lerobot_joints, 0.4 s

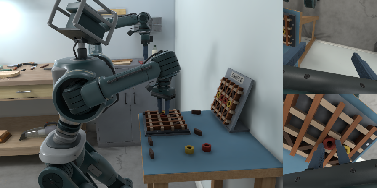R joints 109 -1 -105 92 109 -75 43, 372 87 55, 0 0 -100, -71 71 0, 28. L joints 14 129 7 107 133 -98 18, 307 394 281, 0 0 -100, 0 100 0, 110. Torso joints 325. Base. Camera 235 -1035 491, 3 96 -29, 100 -4 -3
{"right_j1.pos": 108.7, "right_j2.pos": -0.9, "right_j3.pos": -104.6, "right_j4.pos": 92.4, "right_j5.pos": 108.7, "right_j6.pos": -74.9, "right_j7.pos": 43.5, "right_grip.pos": 25, "left_j1.pos": 14.3, "left_j2.pos": 128.7, "left_j3.pos": 6.6, "left_j4.pos": 107.4, "left_j5.pos": 133.1, "left_j6.pos": -97.8, "left_j7.pos": 17.8, "left_grip.pos": 100, "t1.pos": 324.6, "forward.pos": 0.0, "left.pos": 0.0, "turn_left.pos": 0.0}

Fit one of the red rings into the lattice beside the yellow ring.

{"right_j1.pos": 108.4, "right_j2.pos": -1.0, "right_j3.pos": -104.8, "right_j4.pos": 92.4, "right_j5.pos": 108.4, "right_j6.pos": -74.7, "right_j7.pos": 43.5, "right_grip.pos": 17, "left_j1.pos": 14.4, "left_j2.pos": 128.7, "left_j3.pos": 6.5, "left_j4.pos": 107.4, "left_j5.pos": 133.1, "left_j6.pos": -97.8, "left_j7.pos": 17.8, "left_grip.pos": 100, "t1.pos": 324.6, "forward.pos": -0.1, "left.pos": -0.2, "turn_left.pos": 0.0}
